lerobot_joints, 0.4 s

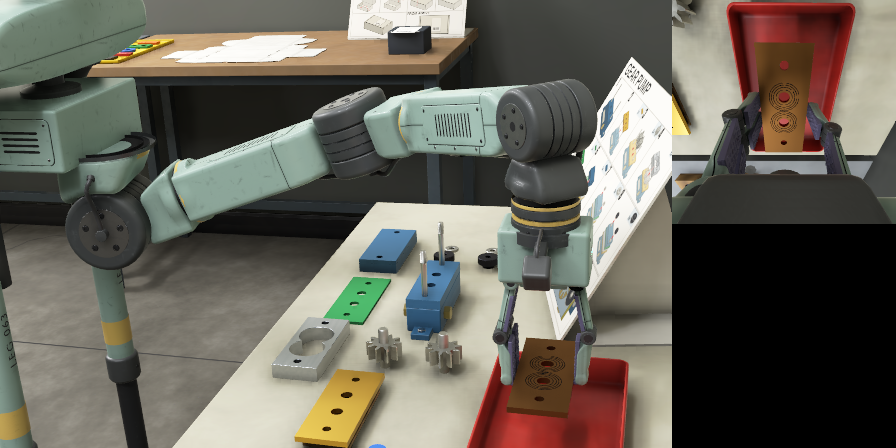R joints -12 109 88 59 75 101 41, 823 -210 942, 0 0 -100, 100 0 0, 56. Torso joints 573. Base. Camera 920 -1076 1406, -31 89 -34, 95 31 -7
{"j1.pos": -11.5, "j2.pos": 108.7, "j3.pos": 87.8, "j4.pos": 58.9, "j5.pos": 75.1, "j6.pos": 101.3, "j7.pos": 40.5, "grip.pos": 46, "t1.pos": 573.1, "forward.pos": 0.0, "left.pos": 0.0, "turn_left.pos": 0.0}

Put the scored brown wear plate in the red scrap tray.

{"j1.pos": -12.5, "j2.pos": 107.2, "j3.pos": 88.2, "j4.pos": 61.1, "j5.pos": 75.7, "j6.pos": 99.5, "j7.pos": 39.7, "grip.pos": 38, "t1.pos": 573.3, "forward.pos": -0.1, "left.pos": 0.0, "turn_left.pos": 0.0}
